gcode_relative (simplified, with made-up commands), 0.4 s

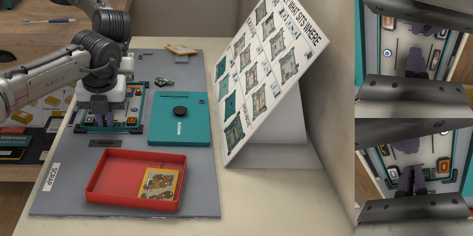R 575 48 30, -4 24 -97, 99 15 0, 8. L 570 111 30, 7 -43 -90, -99 -16 0, 0. Base. Camera 850 -690 518, -13 84 -53, 99 16 1

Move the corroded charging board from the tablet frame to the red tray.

T1 G91 G1 X-0.3 Y-0.1 Z8.1 A0.0 B0.0 C0.0 S0.0
T2 G91 G1 X0.0 Y0.0 Z0.0 A0.0 B0.0 C0.0 S0.3
